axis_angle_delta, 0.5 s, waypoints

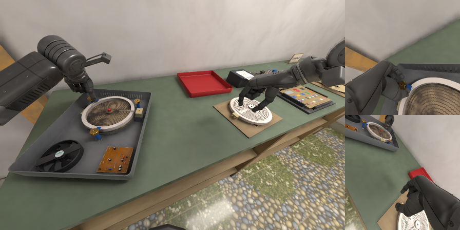R 490 -358 138, 0 0 -100, 79 61 0, 17, tips 15 24 124, 15 70 126, 6 44 74, -10 41 66, -22 39 60. L 701 224 70, 0 0 -100, -88 -47 0, 18, tips 15 -24 124, 15 -70 126, 6 -43 74, -10 -40 65, -22 -39 58. Base. Head -12 28. Camera 237 -20 385, 69 -18 -70, -19 -98 6

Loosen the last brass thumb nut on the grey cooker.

right position: 0.0 0.0 0.0; gripper: 1.8; thumb: 0.0 0.0 0.0; index: 0.0 0.0 0.0; middle: 0.0 -0.1 0.0; ring: 0.0 0.0 -0.1; little: 0.0 0.0 0.0
left position: 1.5 0.2 0.0; rotation: 0.02 0.00 1.00 20.3; gripper: 1.8; thumb: 0.0 0.1 0.0; index: 0.0 0.0 0.0; middle: 0.0 0.0 0.0; ring: 0.0 0.0 0.1; little: 0.0 0.0 0.1
base: 0.0 0.0 0.0
